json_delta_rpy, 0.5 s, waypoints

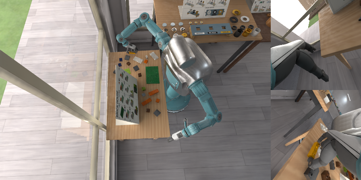R 326 -469 25, 10 18 -98, -88 47 0, 39, tips 15 10 117, 15 82 116, 6 45 63. L 400 439 32, 0 0 -100, -100 0 0, 96, tips 15 12 123, 21 -106 124, 4 -106 125. Base. Camera 707 396 1332, -15 -34 -93, -89 46 -2

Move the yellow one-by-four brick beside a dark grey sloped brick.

{"right": {"position": {"x": 0.2, "y": -0.4, "z": -9.6}, "rotation": {"roll": -0.2, "pitch": 0.1, "yaw": 0.1}, "grip": 0.26, "thumb": {"thumb_x": 1.5, "thumb_y": 17.9, "thumb_z": -2.3}, "index": {"index_x": 1.9, "index_y": -16.2, "index_z": -3.2}, "middle": {"middle_x": 0.0, "middle_y": 0.1, "middle_z": 0.0}}, "left": {"position": {"x": 0.5, "y": 0.8, "z": -0.4}, "rotation": {"roll": 0.0, "pitch": -0.1, "yaw": 0.0}}, "base": {"forward": 0.3, "left": -0.2, "turn_left": 0.0}}
